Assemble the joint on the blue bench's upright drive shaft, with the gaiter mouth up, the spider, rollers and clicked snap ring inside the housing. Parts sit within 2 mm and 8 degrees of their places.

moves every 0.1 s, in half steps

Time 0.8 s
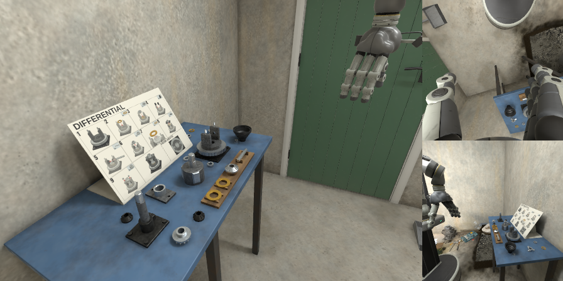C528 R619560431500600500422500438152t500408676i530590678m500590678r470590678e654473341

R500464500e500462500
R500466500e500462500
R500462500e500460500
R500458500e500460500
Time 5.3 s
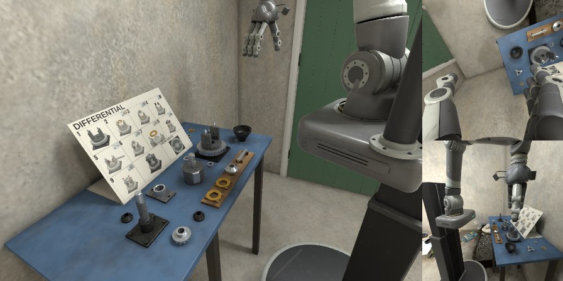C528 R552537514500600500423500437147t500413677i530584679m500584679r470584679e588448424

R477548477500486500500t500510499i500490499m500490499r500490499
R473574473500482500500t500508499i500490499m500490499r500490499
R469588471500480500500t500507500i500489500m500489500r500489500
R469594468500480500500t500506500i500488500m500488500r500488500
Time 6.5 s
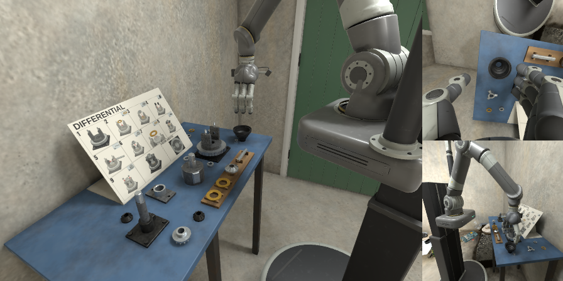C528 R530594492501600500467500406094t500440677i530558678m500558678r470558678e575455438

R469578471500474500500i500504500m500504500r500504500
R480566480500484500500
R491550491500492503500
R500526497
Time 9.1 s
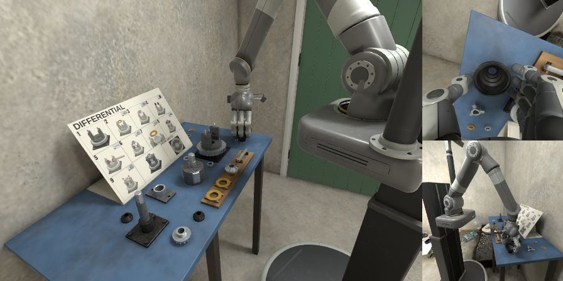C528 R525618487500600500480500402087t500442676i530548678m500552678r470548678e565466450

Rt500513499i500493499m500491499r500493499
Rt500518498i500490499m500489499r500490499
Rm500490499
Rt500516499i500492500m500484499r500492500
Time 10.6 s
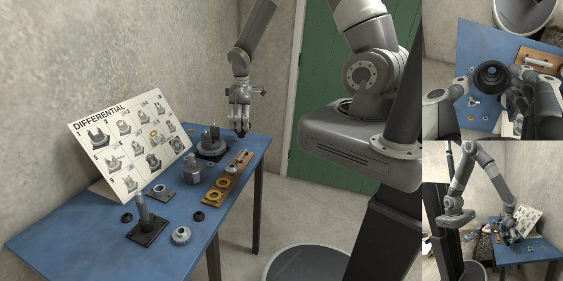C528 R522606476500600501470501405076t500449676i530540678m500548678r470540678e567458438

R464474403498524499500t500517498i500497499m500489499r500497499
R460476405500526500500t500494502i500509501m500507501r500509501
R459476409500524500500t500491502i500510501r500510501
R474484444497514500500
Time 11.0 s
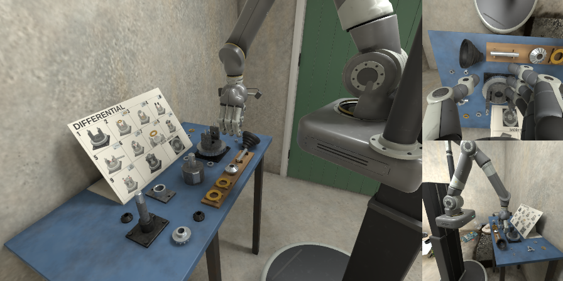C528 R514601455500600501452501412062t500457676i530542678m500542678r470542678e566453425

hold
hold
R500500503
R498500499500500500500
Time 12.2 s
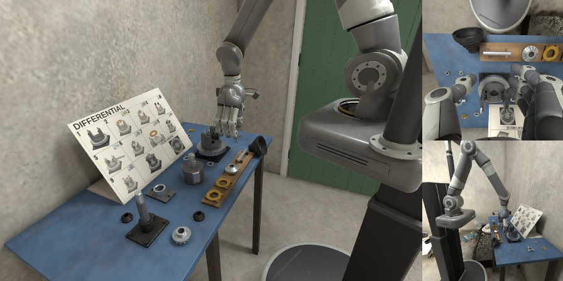C528 R513600453500600500450500413069t500453676i530545678m500545678r470545678e566453424

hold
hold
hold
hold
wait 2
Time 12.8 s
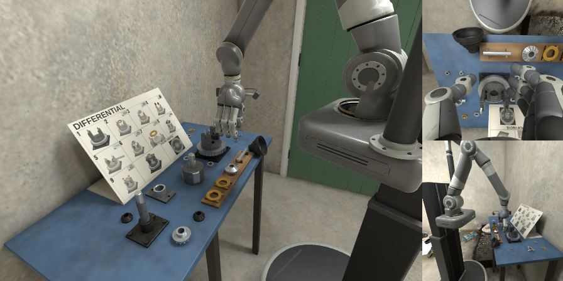C528 R513600453500600500450500413069t500453676i530545678m500545678r470545678e566453424

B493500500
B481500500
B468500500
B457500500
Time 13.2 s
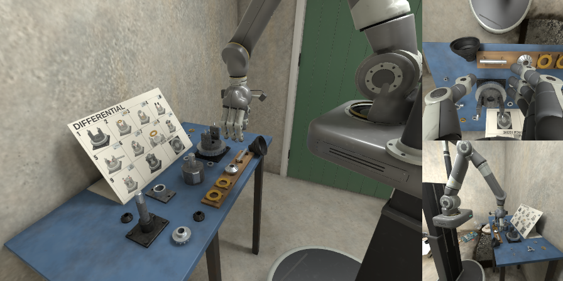C528 R519600445500600499450500413069t500453676i530545678m500545678r470545678e571453418

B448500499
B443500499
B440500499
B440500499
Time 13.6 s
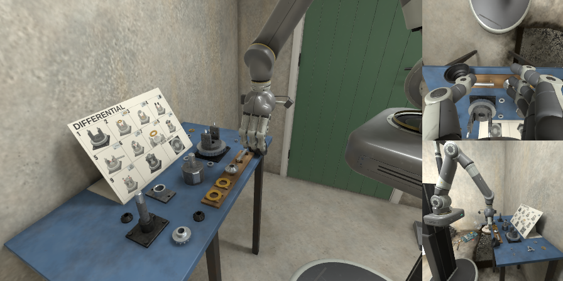C528 R535600425500600500450500413069t500453676i530545678m500545678r470545678e586453399

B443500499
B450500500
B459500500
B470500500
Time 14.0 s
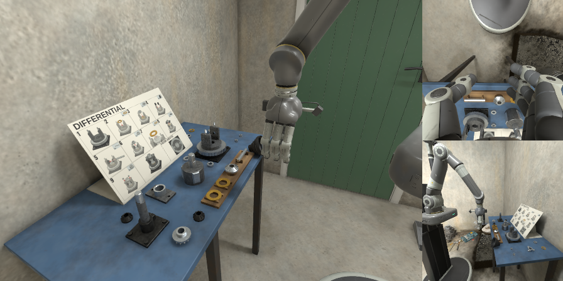C528 R549600408500600500450500413069t500453676i530545678m500545678r470545678e600453381

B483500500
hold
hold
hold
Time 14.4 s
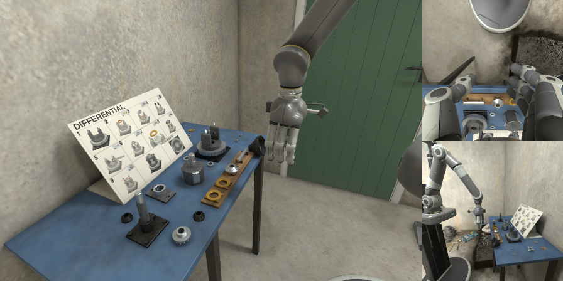C528 R550600407500600500450500413069t500453676i530545678m500545678r470545678e603453377

hold
hold
hold
R498490513502500504500t500498500i500502500m500502500r500502500
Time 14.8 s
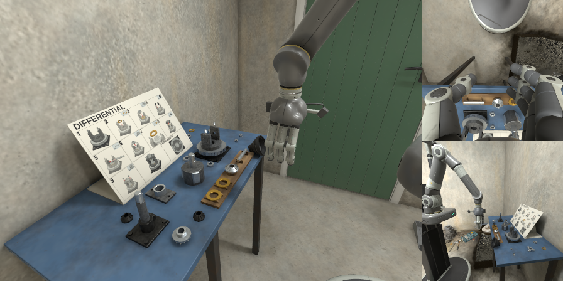C528 R550600407500600500450500413069t500453676i530545678m500545678r470545678e603453378

R495482531506500509500t500489500i500511500m500511500r500511500
R495496555508500513500t500483500i500517500m500517500r500517500
R492518577510498517500
R488528592513498524500
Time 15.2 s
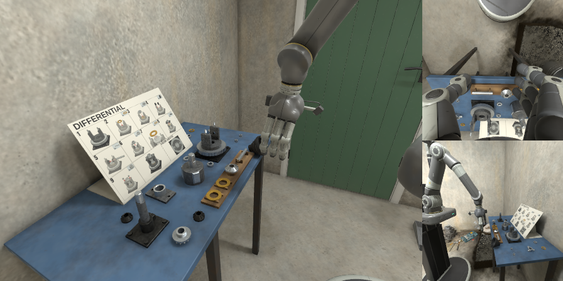C528 R547601421489599506451500413099t500439676i530561678m500560679r470561678e605453381

R491526596515498528500
R493516600516498529500
R489510602516500526500
R486510596514500522500
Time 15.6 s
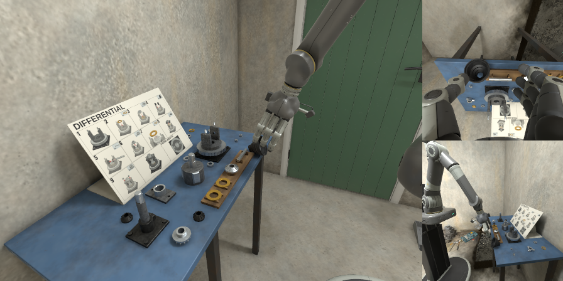C528 R545604443470594517451500413102t500436676i530562678m500562678r470562678e610458395

R486516586512498521500
R489524564510498517500
R494530540508500513500
R496520517504500508500
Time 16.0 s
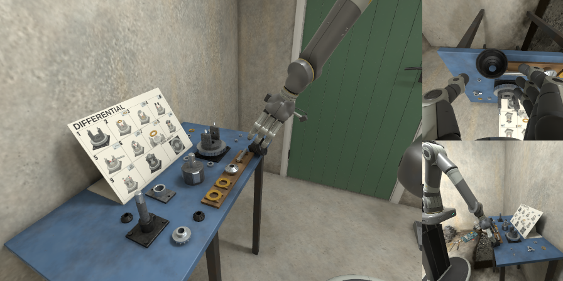C528 R543610456460589522452500412103t500436676i530562678m500562678r470562678e615465408

hold
hold
hold
hold
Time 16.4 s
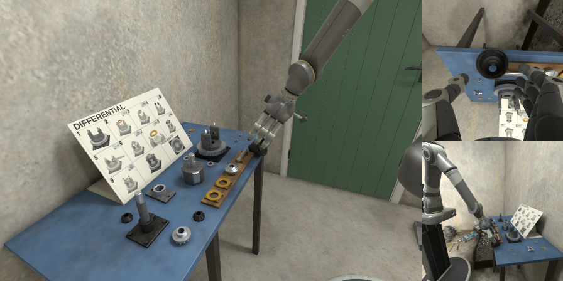C528 R543610456459589522452500412103t500436676i530562678m500562678r470562678e616466410

hold
hold
R502512501504498508500
R503524500508494516500
R507530500511494523500
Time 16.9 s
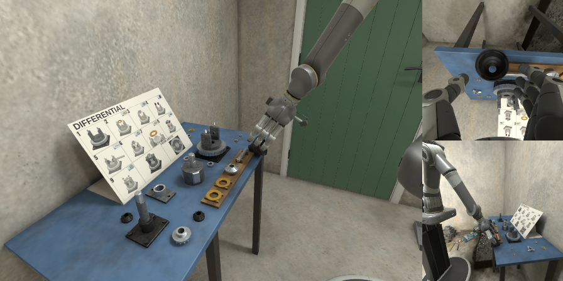C528 R543612456454585524454500411103t500436676i530562678m500562678r470562678e619469414

R507530500513494524500
R504526501509494521500
R502522501506496516500e550548547
R503524500504498508500
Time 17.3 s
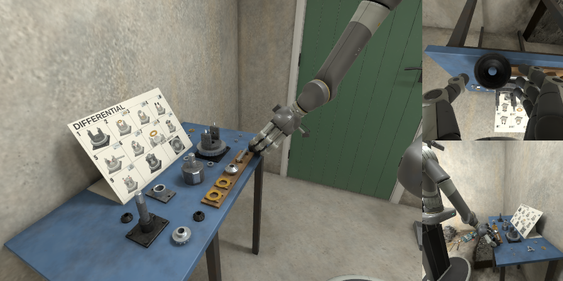C528 R543618456441576528457500410103t500436676i530562678m500562678r470562678e630479425

R501526498502498504500t500499500
R500522497
R500518500
hold
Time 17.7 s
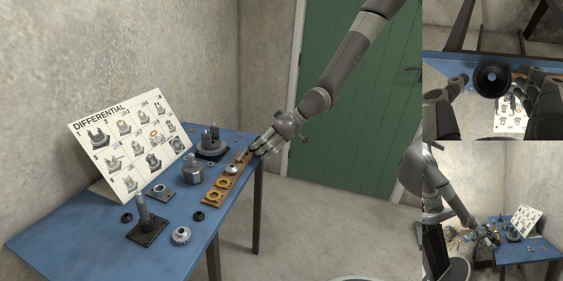C528 R543623456439574528458500409103t500436676i530562678m500562678r470562678e630484429

hold
Rt500504500i500496500m500497500r500496500
Rt500512500i500488500m500489500r500488500
Rm500489500
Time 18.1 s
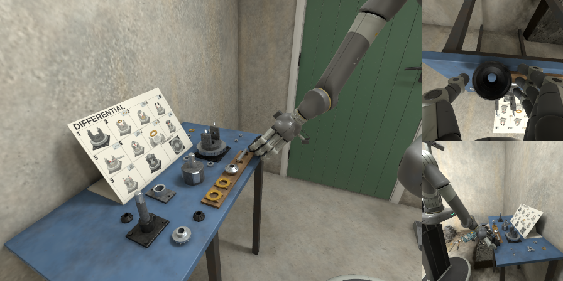C528 R543623456439574528458500409097t500439676i530558678m500559678r470558678e630484429

Rt500509500i500488500m500489500r500488500
Rt500505500i500495500m500495500r500495500
Rt500492500i500495500m500501500r500495500
Rt500497500i500499500m500499500r500499500
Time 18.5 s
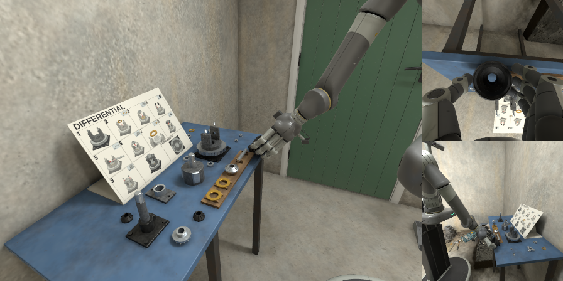C528 R543623456439574528458500409084t500445676i530548678m500552678r470548678e630484429

Rt500504500i500497500m500495500r500497500
Rt500516499i500492499m500489499r500492499
Rt500517499i500491499m500489499r500491499
Rt500516498i500491499m500487499r500491499
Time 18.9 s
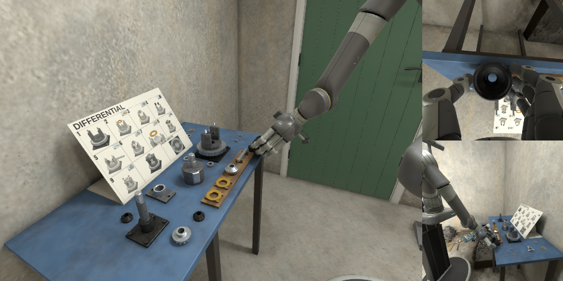C528 R543623456439574528458500409081t500447676i530543678m500551678r470541678e630484429

Rt500515498i500492499m500483498r500493499
Rt500515498i500491499m500482498r500494499
Rt500515498r500496500
hold
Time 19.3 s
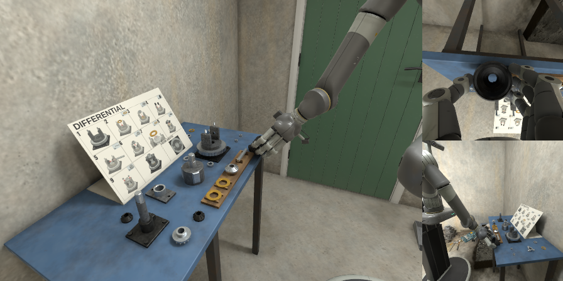C528 R543623456439574528458500409080t500447676i530541678m500550678r470537677e630484429

R500496500
R500480500500502497500
R498460496498506496500
R484448481496514492500
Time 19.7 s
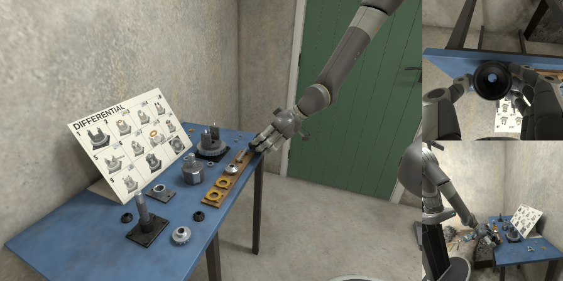C528 R543618456441575529456500410080t500447676i530541678m500550678r470537678e629479425

R471446472492520487500e423424416
R466456468493520485500e421438417
R469472468494516488500e428458429
R471480472494514491500e433470433
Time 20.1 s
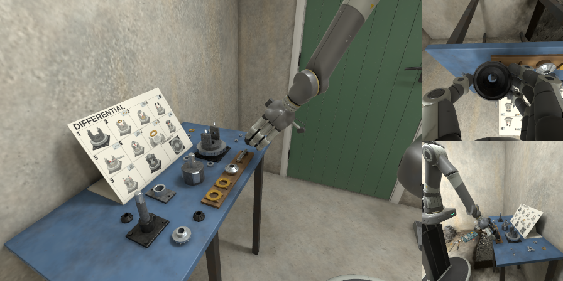C528 R537610449452582532444500417080t500447676i530541678m500550678r470537678e613466409

R470482474496514492500e434474431
R472484473496512492500e440478433
R477488477495510494500e448484441
R479492481495508494500e455490446
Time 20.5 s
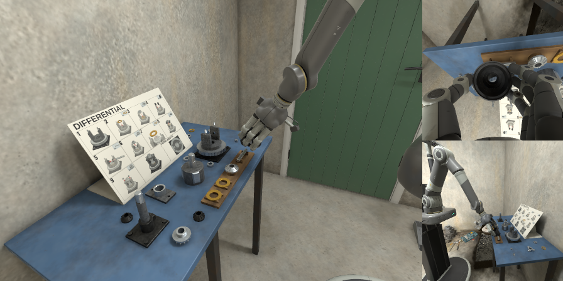C528 R531606443460585533437500423080t500447676i530541678m500550678r470537678e601461395

R479492481496508495500
R479492478496508495500
R481492479496508495500
R479492481496510495500
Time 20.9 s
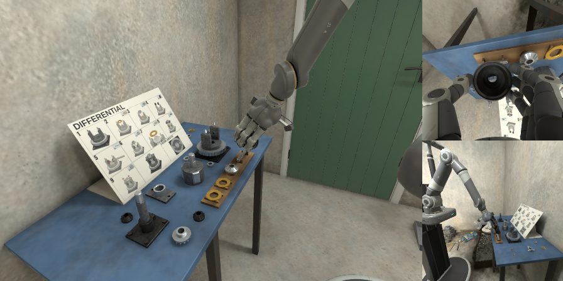C528 R527605439465588532432499427080t500447676i530541678m500550678r470537678e592460384

R478494479496510495500
R476494478496510495500
R477492477495510494500
R475492477495510494500
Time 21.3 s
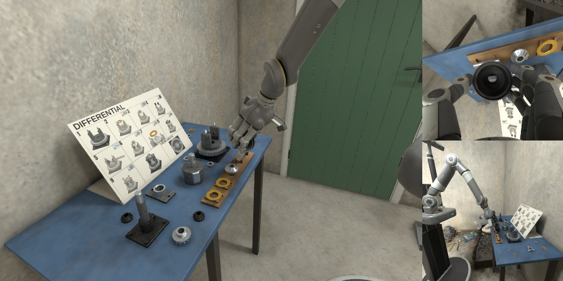C528 R522603434471590531426499432080t500447676i530541678m500550678r470537678e582461369

R476494475496508495500e467512450
R475494477496510495500e476510458
R461490465491516491500e468518445
R443484445485522490500e460526435
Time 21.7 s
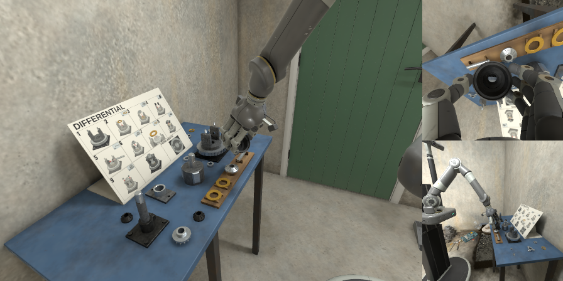C528 R515601428478593529420500439080t500447676i530541678m500550678r470537678e575464357

R431482434484528488500e457534436
R429480435484528488500e458538448
R429480435481528489500e461540462
R429480435480530491500e463540476
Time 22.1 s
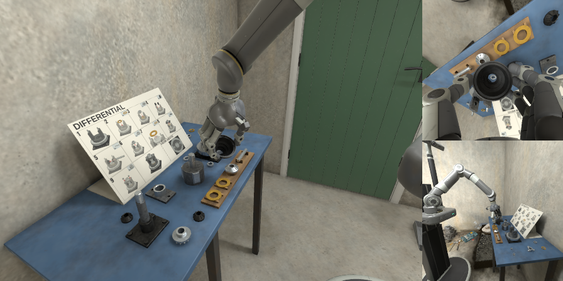C528 R500597413491598519409500458080t500447676i530541678m500550678r470537678e566472345

R429478435479528492500e466538488
R429476437479528495500e468536500
R431476439478528497500e469536505
R430474436478528497500
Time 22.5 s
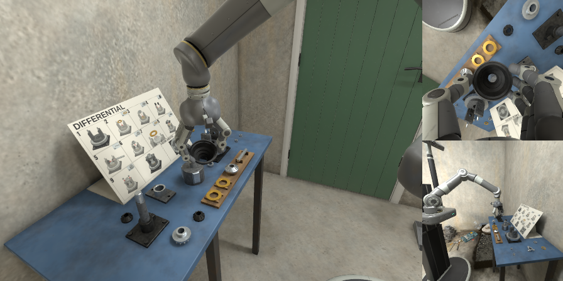C528 R484592398499600505402500480080t500447676i530541678m500550678r470537678e558481344

R429472437477528498500
R429470437476528500500
R431468439477530501500
R430468436477530501500
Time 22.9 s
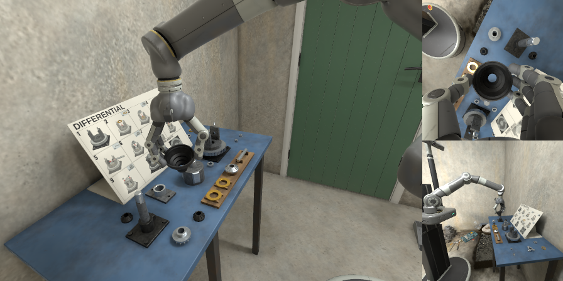C528 R468585383500599488400500502080t500447676i530541678m500550678r470537678e552489347

R430470436478528504500e477538515
R431472439477528505500e481536513
R436478442478528507500e482532514
R443488449480526508500e487526511
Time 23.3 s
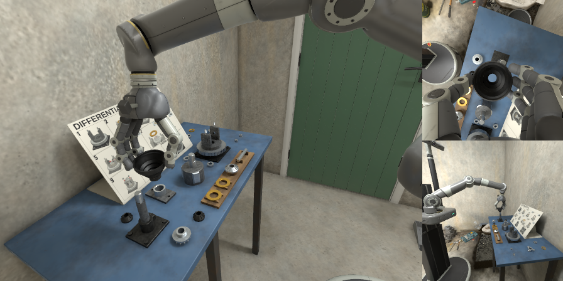C528 R453579369494596473403501524080t500447676i530541678m500550678r470537678e547498350

R458504463483520507500
R473518479485516507500
R487518494491510506500
R497508500498504503500
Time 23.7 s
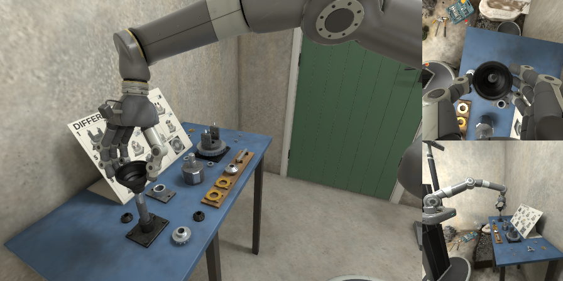C528 R446582362487593465407500536080t500447676i530541678m500550678r470537678e546501351

hold
hold
hold
hold
hold
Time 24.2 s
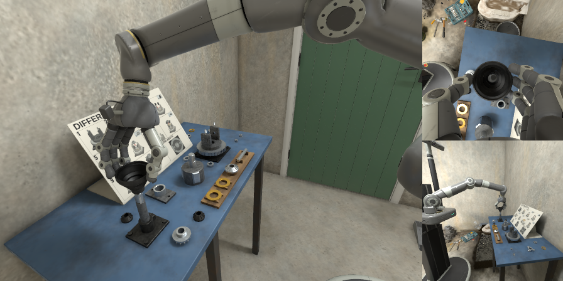C528 R446582363486593465407500536080t500447676i530541678m500550678r470537678e546501351

R497504500498500499500
R493512503
R495530504
R499542502
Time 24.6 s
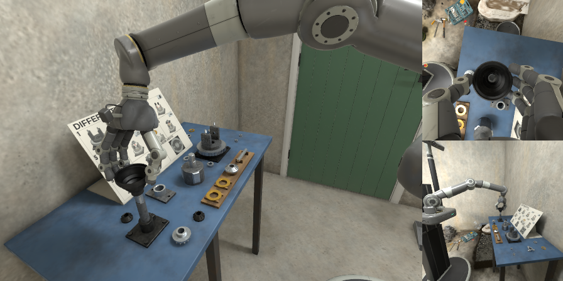C528 R445585363487592464407501536080t500447676i530541678m500550678r470537678e545504352

R501540498
R502534501
R502542501
R500552500
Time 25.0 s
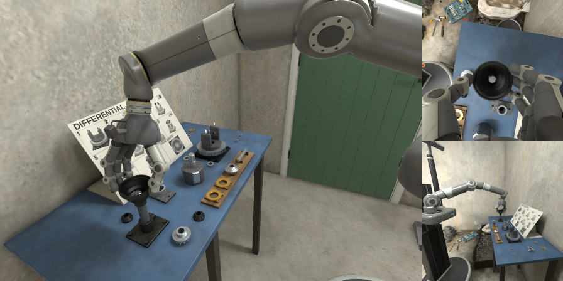C528 R445594363487592464407501536080t500447676i530541678m500550678r470537678e544507352

R500556500
R502554501
R502542501e490524497
R500530500
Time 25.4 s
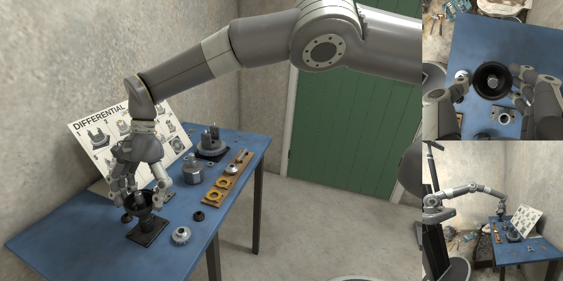C528 R445606363487592464407501536080t500447676i530541678m500550678r470537678e542513353

R500514500
hold
hold
hold
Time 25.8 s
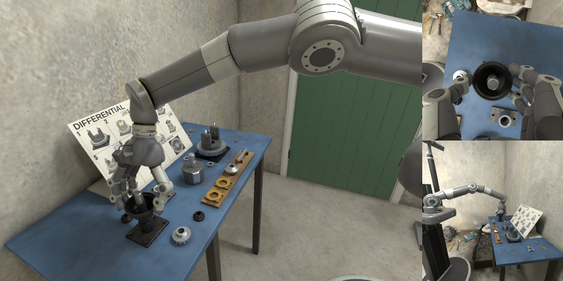C528 R445608363487592464407501536080t500447676i530541678m500550678r470537678e541514352

Rt500512499i500494499m500488499r500498499
Rt500504500i500498500m500496500r500499500
Rt500499500i500501500m500501500r500501500
R500500500t500498500i500502500m500502500r500502500
Rt500497500i500503500m500503500r500504500
Rt500496500i500504500m500504500r500505500
Rt500488500i500518500m500512500r500521500
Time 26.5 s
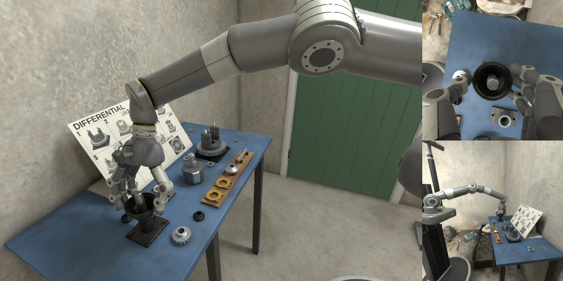C528 R445608363487592464407501536087t500444676i530544678m500553678r470540678e541514352

Rt500491500i500516500m500509500r500520500
Rt500495500m500504500r500516500
Rt500501500
Rt500501500
